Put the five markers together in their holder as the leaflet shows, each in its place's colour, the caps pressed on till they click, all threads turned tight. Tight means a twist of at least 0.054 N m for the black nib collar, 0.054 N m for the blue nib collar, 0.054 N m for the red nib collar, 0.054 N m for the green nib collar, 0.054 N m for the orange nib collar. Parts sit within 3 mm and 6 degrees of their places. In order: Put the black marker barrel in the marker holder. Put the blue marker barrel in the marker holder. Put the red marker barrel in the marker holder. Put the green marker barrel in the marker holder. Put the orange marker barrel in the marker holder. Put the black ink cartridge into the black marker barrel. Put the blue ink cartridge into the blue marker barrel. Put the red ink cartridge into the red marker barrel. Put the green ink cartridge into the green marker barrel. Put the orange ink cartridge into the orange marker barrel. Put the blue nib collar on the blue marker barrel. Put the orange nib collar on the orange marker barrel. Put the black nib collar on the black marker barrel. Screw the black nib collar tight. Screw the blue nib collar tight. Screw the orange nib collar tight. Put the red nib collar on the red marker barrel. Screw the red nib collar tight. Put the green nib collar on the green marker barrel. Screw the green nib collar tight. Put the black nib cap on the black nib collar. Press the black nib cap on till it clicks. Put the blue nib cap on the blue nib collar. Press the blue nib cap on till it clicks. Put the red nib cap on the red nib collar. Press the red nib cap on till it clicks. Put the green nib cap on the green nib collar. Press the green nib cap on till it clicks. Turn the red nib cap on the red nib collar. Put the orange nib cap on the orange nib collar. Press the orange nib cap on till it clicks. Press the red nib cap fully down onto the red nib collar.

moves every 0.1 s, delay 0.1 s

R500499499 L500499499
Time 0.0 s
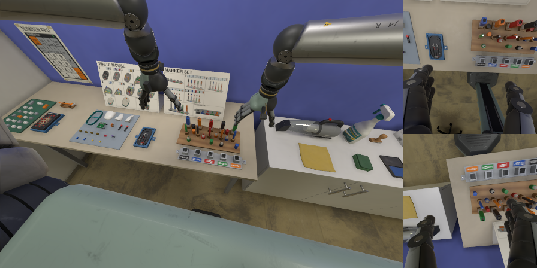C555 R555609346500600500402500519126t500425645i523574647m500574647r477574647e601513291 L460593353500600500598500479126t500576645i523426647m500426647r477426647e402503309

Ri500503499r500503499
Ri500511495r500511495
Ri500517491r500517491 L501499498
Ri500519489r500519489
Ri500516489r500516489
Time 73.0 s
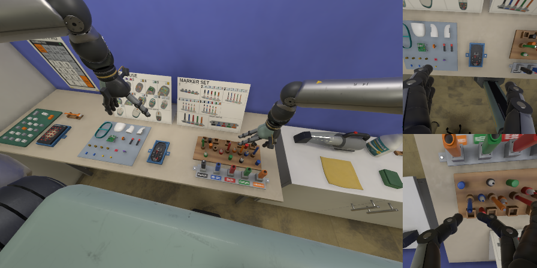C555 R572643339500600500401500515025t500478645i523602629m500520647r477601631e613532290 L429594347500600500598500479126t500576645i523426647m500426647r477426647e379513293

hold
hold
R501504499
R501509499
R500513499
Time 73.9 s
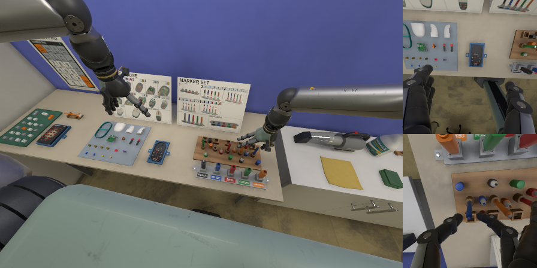C555 R572650339500600500401500515025t500478645i523602629m500520647r477601631e613536292 L429595347500600500598500479126t500576645i523426647m500426647r477426647e379513293

R500501499
hold
Rt500502500m500497500r500502498
Rt500505500m500494500
Rt500505500
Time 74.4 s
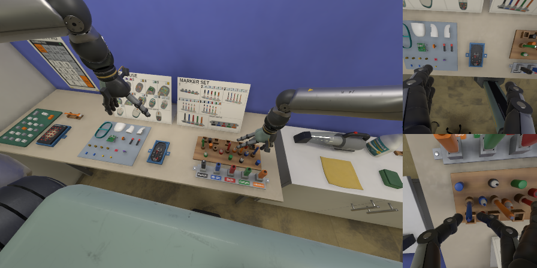C555 R572651339500600500401500515024t500478645i523602629m500520647r477601631e613537292 L429594347500600500598500479126t500576645i523426647m500426647r477426647e379513293

Rt500505500m500494500
Rt500505500m500494500
Rt500505500m500494500
Rt500505500m500494500
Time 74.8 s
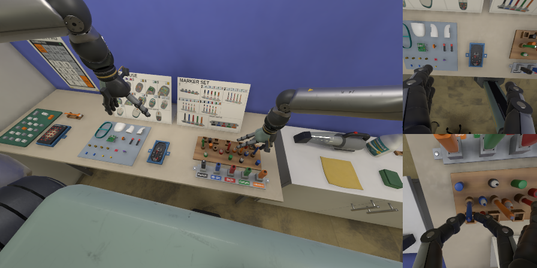C555 R572651339500600500401500515011t500484645i523602629m500513647r477600631e613537292 L429594347500600500598500479126t500576645i523426647m500426647r477426647e379513293

Rt500502499m500496498
Rt500505498i500498502m500491496r500501499
Rt500508496i500495504m500486493r500497502
Ri500494505r500494505
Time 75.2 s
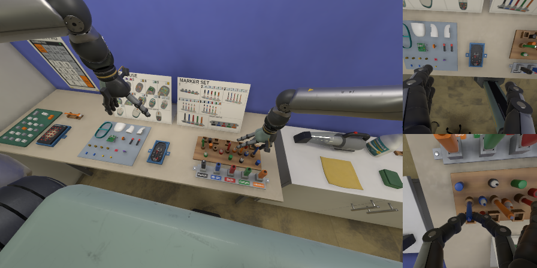C555 R572651339500600500401500515008t500485645i523602630m500511647r477600632e613537292 L429594347500600500598500479126t500576645i523426647m500426647r477426647e379513293

Rt500509497i500494505m500486494r500494505
Rt500509497i500494505r500495503
Ri500493505r500496503
Ri500493504r500497502
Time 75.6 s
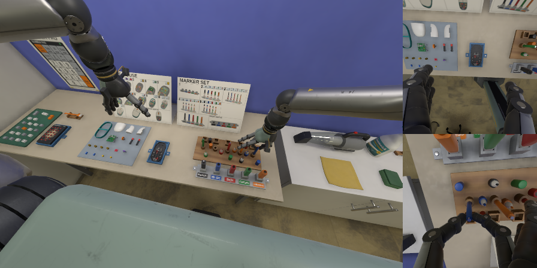C555 R572651339500600500401500515006t500486645i523595635m500510647r477592638e613537292 L429594347500600500598500479126t500576645i523426647m500426647r477426647e379513293

R501498498i500493504r500495503
R501493499i500493504r500498501
R500485499i500493504r500498501
R498476498i500493504r500497502
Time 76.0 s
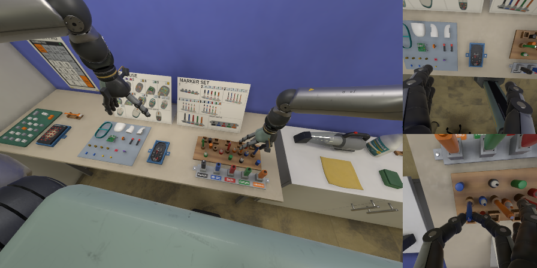C555 R572650339500600500401500515006t500486645i523586641m500510647r477587641e613536292 L429594347500600500598500479126t500576645i523426647m500426647r477426647e379513293

R493469496i500494503r500496502
R481470490
R468475485
R461481482r500498501
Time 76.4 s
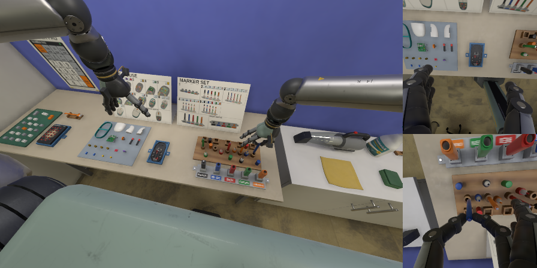C555 R568639337500600500401500515006t500486645i523579645m500510647r477583643e613530290 L429594347500600500598500479126t500576645i523426647m500426647r477426647e379513293

R458484481
R457485480r500497501
R458485480
R458485480e476490512
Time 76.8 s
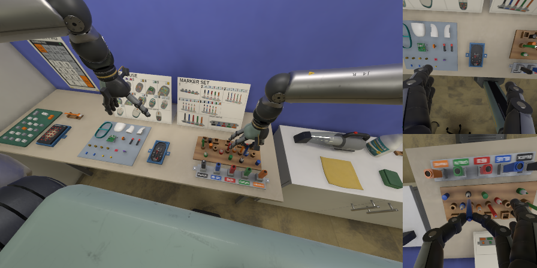C555 R550631329500600500401500515006t500486645i523578645m500510647r477581644e607527293 L429595347500600500598500479126t500576645i523426647m500426647r477426647e379513293

R459485480i500499500r500498501e474489512
R459485480e473492512
R459486481e473492511
R464491483
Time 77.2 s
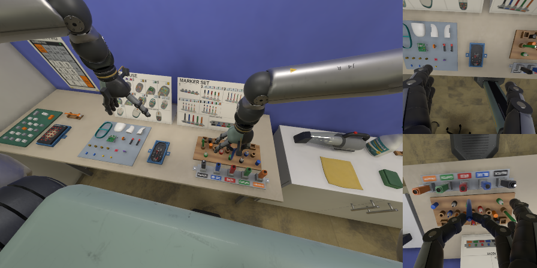C555 R532625321500600500401500515006t500486645i523577645m500510647r477579645e596523299 L429595347500600500598500479126t500576645i523426647m500426647r477426647e379513294

R472496487
R483502491
R494505495
R499504497
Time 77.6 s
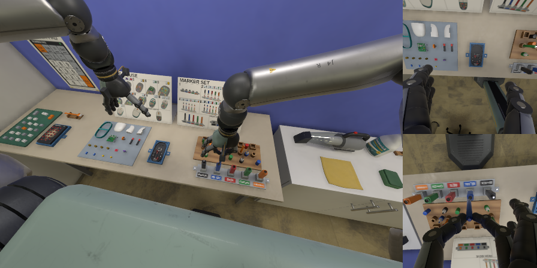C555 R520623315500600500401500515006t500486645i523577645m500510647r477578645e587521302 L429595347500600500598500479126t500576645i523426647m500426647r477426647e380513294

hold
R501500499
hold
hold
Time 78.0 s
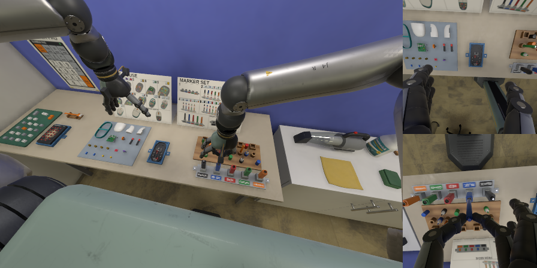C555 R519625315500600500401500515006t500486645i523577645m500510647r477578645e586522303 L429594347500600500598500479126t500576645i523426647m500426647r477426647e379513293

hold
R502500499500500501500
R502501499500500503500
R502503499
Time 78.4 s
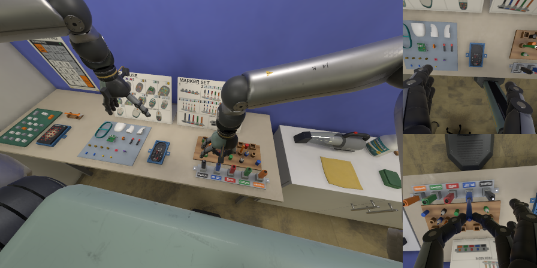C555 R519625315500600500401500515006t500486645i523577645m500510647r477578645e587523303 L429595347500600500598500479126t500576645i523426647m500426647r477426647e380513293

R502504499
R501505499
R500505499
R501504499
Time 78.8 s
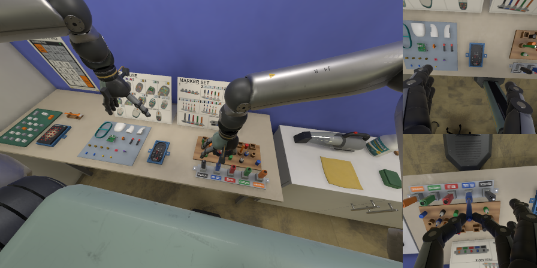C555 R520627315497600499401498515006t500486645i523577645m500510647r477578645e588524303 L429594347500600500598500479126t500576645i523426647m500426647r477426647e379513293

R501504499
R501505498
R501505498
R501504499
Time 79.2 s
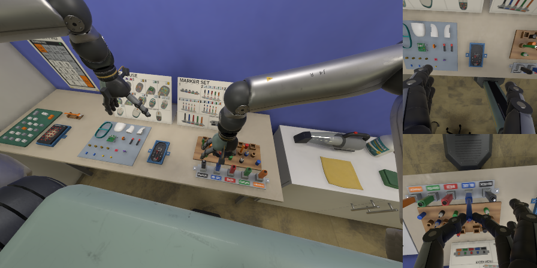C555 R520629315498600499401498515006t500486645i523577645m500510647r477578645e588526303 L429595347500600500598500479126t500576645i523426647m500426647r477426647e380513293

hold
hold
hold
R501507498
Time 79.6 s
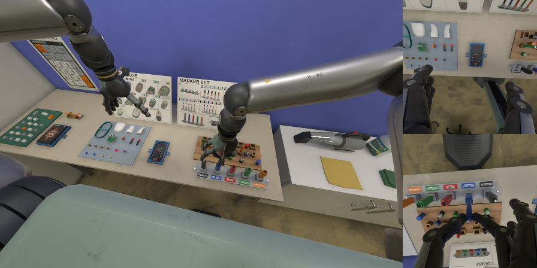C555 R520630315498600499401498515006t500486645i523577645m500510647r477578645e588527303 L429595347500600500598500479126t500576645i523426647m500426647r477426647e380513293

R501516498
R500524498
R500528499
R501527499e496516505
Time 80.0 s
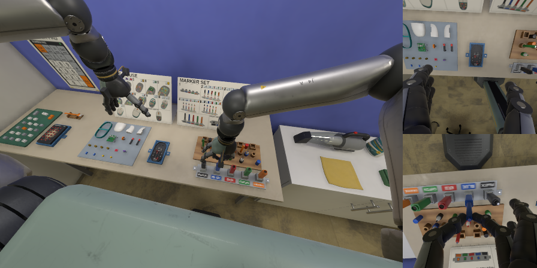C555 R519638315497600499401498515006t500486645i523577645m500510647r477578645e586533306 L429594347500600500598500479126t500576645i523426647m500426647r477426647e379513294

R501522499
R501515498
R501509498t500507497m500490496
Rt500502499m500496499
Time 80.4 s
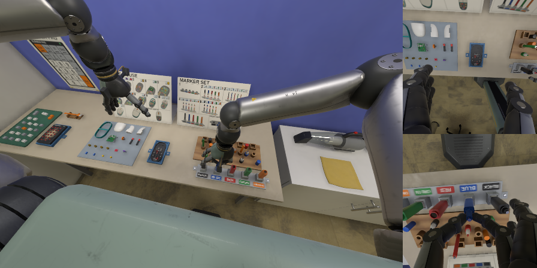C555 R520646315498600499401498516006t500486645i523577645m500510647r477578645e585537306 L429594347500600500598500479126t500576645i523426647m500426647r477426647e380513293

R501501499t500499500m500501500
hold
Rt500499500
Rt500499500m500501500
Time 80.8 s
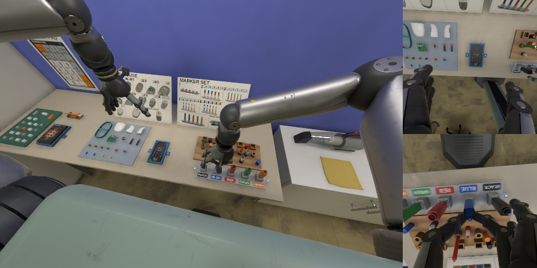C555 R520648315497600499401497515010t500485645i523577645m500512647r477578645e585538307 L429594347500600500598500479126t500576645i523426647m500426647r477426647e380513293

Rt500497500i500502499m500503500r500502499
Rt500493499i500509495m500508499r500509495
Rt500493500i500514493m500508499r500514492
Rt500496500i500518490m500505500r500514492
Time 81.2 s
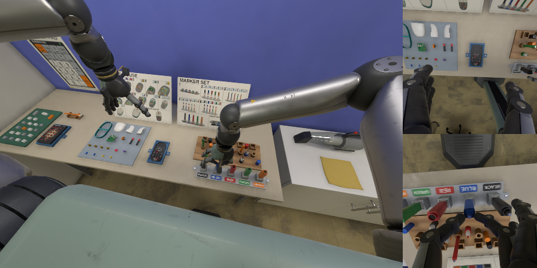C555 R520648315497600499401497516018t500481645i523582642m500517647r477583643e585538307 L429594347500600500598500479126t500576645i523426647m500426647r477426647e380513293

Ri500512492m500502500r500513491
Ri500510492r500511492
Rr500508494
Ri500505496r500505496
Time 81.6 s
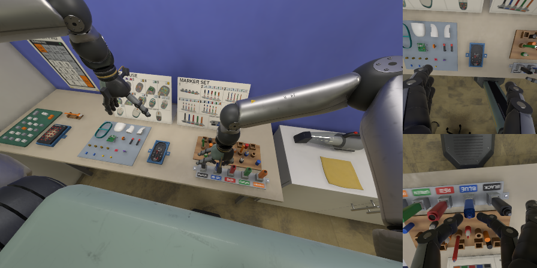C555 R520648315497600499401497516024t500479645i523599632m500520647r477599632e585538307 L429594347500600500598500479126t500576645i523426647m500426647r477426647e380513293

hold
hold
R500492499501500499500
R501483500501500498500
R504475504500500498500
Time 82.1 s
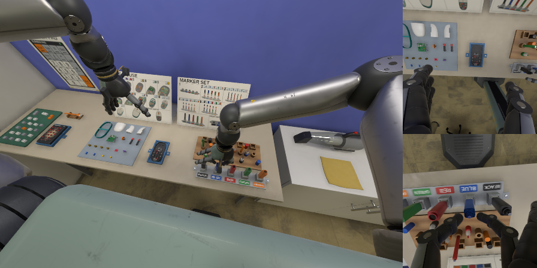C555 R520646315498600500401498516024t500478645i523602629m500520646r477602630e585537307 L429594347500600500598500479126t500576645i523426647m500426647r477426647e379513293

R508473511
R516483525e510486494
R525496538e511494495
R529503545e507502498
